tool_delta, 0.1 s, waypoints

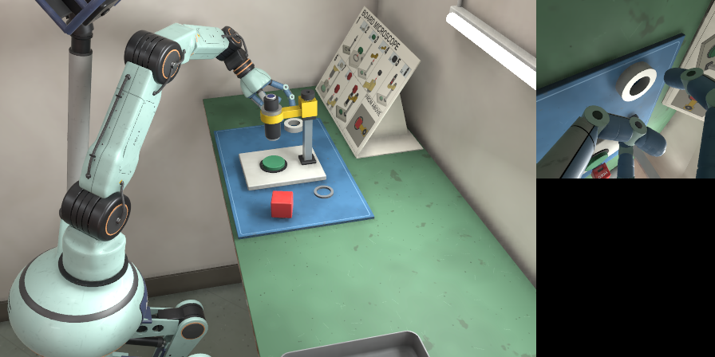R 5 806 1456, 58 77 -26, 70 -64 -31, 71, tips 0 28 103, 44 26 146, -44 26 146. Base. Camera 852, -2 58 82, 100 3 0

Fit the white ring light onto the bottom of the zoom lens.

R501499503501500501499t500500499i501500500m500500500 B500500500
